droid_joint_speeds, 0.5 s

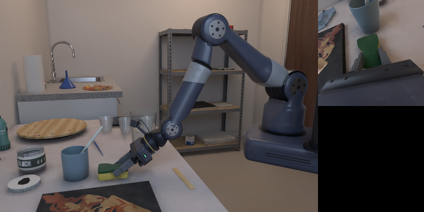R joints -46 64 88 10 -26 -6, 503 442 22, 61 53 -59, 65 -76 0, 44. Torso joints 471. Camera -12 1022 390, 51 -84 -20, -86 -52 -1

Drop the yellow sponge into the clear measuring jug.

[0.01, -0.20, 0.15, 0.01, 0.05, -0.01, 0.62, 0.000]
